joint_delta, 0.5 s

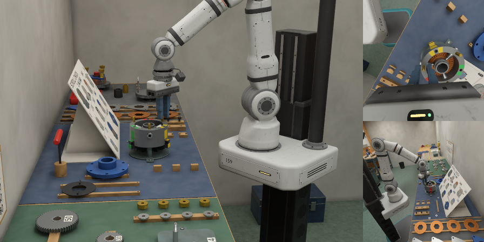R joints 33 0 129 0 51 -126, 352 -190 129, 0 0 -100, 100 4 0, 18. Torso joints 439. Base. Camera 1477 1013 611, -68 -67 -29, -71 71 1

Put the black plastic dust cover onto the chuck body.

R436540389516574630500 B500500500
